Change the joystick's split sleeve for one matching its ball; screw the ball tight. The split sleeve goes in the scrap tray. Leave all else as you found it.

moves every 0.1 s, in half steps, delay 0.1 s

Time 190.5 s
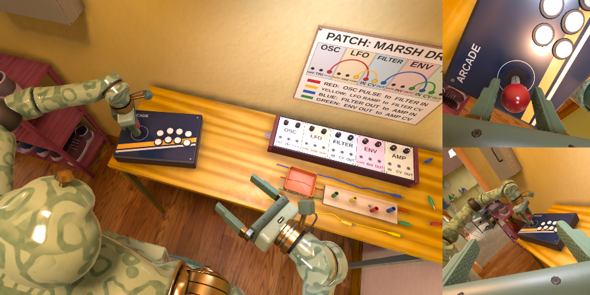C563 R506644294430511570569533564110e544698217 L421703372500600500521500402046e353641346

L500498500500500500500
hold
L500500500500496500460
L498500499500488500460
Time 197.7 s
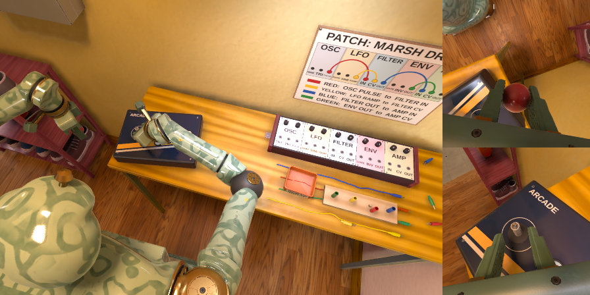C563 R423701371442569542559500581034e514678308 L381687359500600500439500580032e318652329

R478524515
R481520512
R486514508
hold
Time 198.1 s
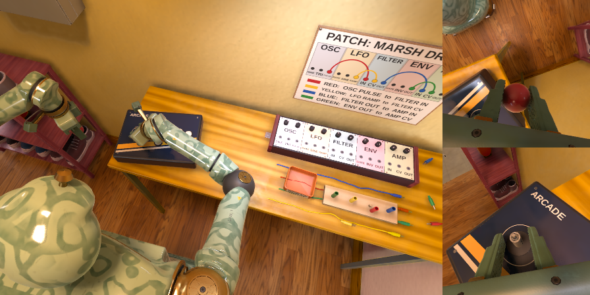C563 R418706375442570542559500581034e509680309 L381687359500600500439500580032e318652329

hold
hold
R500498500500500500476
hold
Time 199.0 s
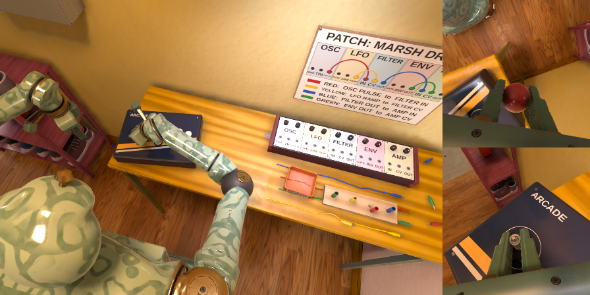C563 R418706375442570542559500581013e508680309 L381687359500600500439500580032e318652329

R500466500500500500497
R500456500
R500454500
R498460499
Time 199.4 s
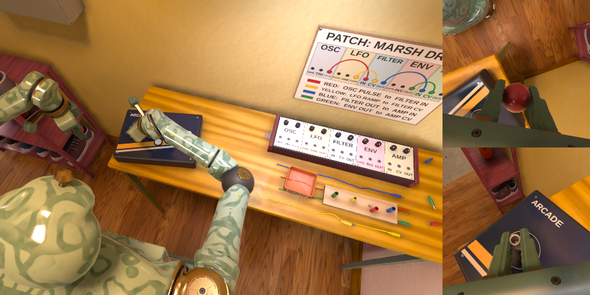C563 R418698375442570542559500581013e508675311 L381687359500600500439500580032e318652329

R499472497
R499484497
R500492500
hold
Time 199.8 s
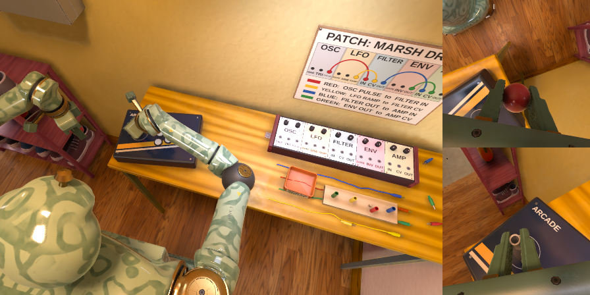C563 R418694375442570542559500581013e508673312 L381687359500600500439500580032e318652329

hold
hold
R512498495500502500500
R527496490500506500500
R551494481500510500500
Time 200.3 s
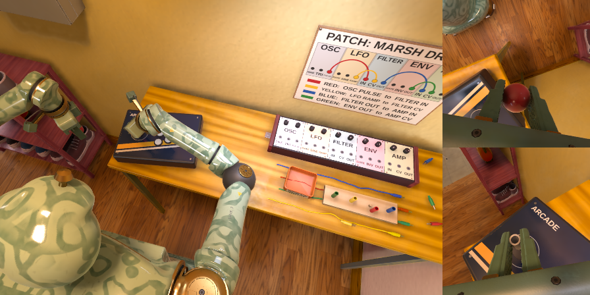C563 R420694374443570543560500580013e510673311 L381687359500600500439500580032e318652329

R571492474500514500500
R592494470500518500500
R603498465500520500500
R612504463500522500500
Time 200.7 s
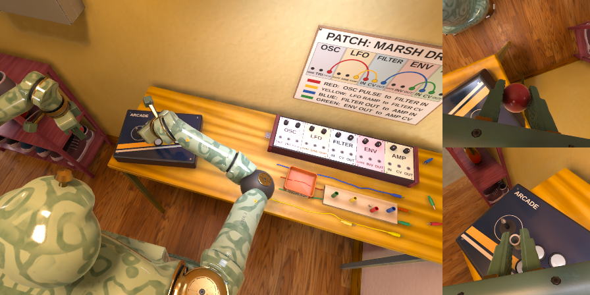C563 R435693370447569549568500573013e521673306 L381687359500600500439500580032e318652329

R613508461498522499500
R610510462498522499500
R610510462500520500500
R610510462500520500500
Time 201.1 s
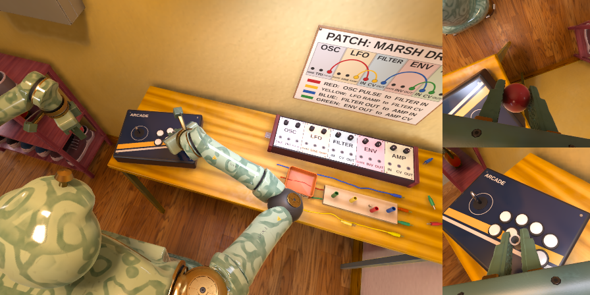C563 R458694362456569557579500561013e539675293 L381687359500600500439500580032e318652329

R610508462498522499500
R612508463498522499500
R612510463498522499500
R612510463500522500500
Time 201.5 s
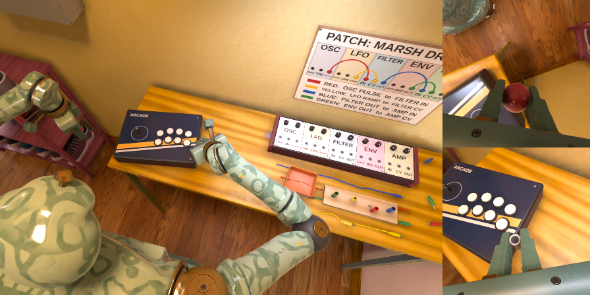C563 R481696355465569563587500549013e552674275 L381687359500600500439500580032e318652329

R610508462500522500500
R610508462500522500500
R610508462498522499500
R612508463498522499500
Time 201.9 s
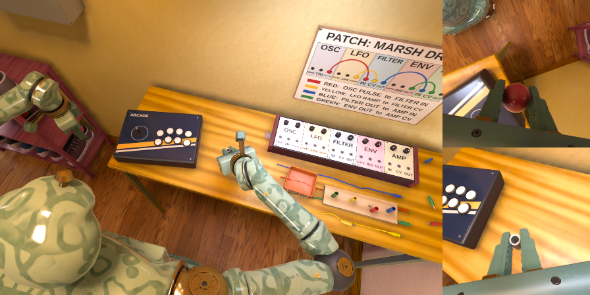C563 R505698347475569568594500534013e561669254 L381687359500600500439500580032e318652329

R610508462500522500500
R612508463500522500500
R610510462500522500500
R609512464500522500500
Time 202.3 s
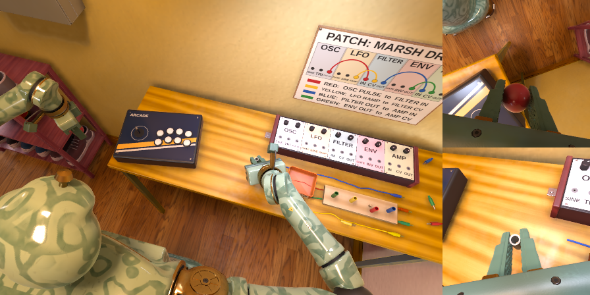C563 R531700338487569571599500517013e564656232 L381687359500600500439500580032e318652329

R604516464500522500500
R602520464499522497500
R596526466499520497500
R587530470500518500500
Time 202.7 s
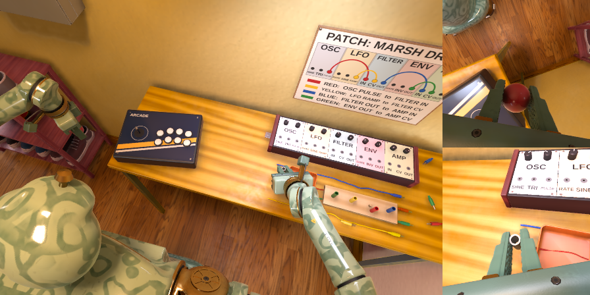C563 R550704332498569572600500504013e563648224 L381687359500600500439500580032e318652329

R576532473500516500500
R556524479500512500500
R533516487500508500500
R516506493
